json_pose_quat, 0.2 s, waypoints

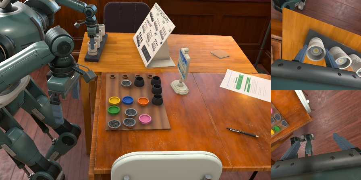R 399 -330 320, 1 0 -100, 0 -100 0, 110. L 176 518 90, 1 0 -100, -33 94 0, 54. Base. Camera 693 -911 838, -13 80 -58, 98 20 5
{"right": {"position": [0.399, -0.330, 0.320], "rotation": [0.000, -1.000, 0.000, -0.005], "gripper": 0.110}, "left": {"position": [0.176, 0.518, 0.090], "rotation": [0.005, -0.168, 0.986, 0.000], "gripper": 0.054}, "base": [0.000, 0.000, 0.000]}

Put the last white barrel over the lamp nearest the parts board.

{"right": {"position": [0.400, -0.330, 0.319]}, "left": {"position": [0.176, 0.517, 0.088], "rotation": [0.005, -0.163, 0.987, 0.000], "gripper": 0.044}}
